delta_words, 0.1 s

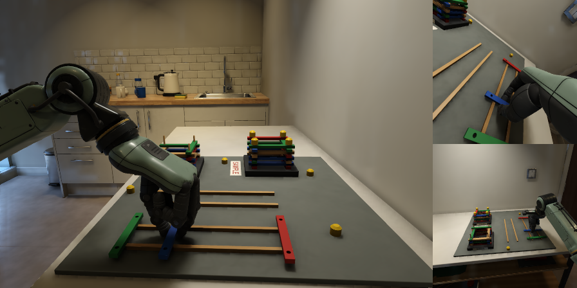R -78 255 402, 0 100 0, 99 0 -15, 0, tips 20 42 148, 22 70 149, 8 53 80, -13 49 72. Base. Camera 284, 0 26 96, 100 2 0

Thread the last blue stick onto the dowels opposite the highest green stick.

R left 1 up 15 away 3 close 1t501510497i501492498m500500497r500501498 B500500500
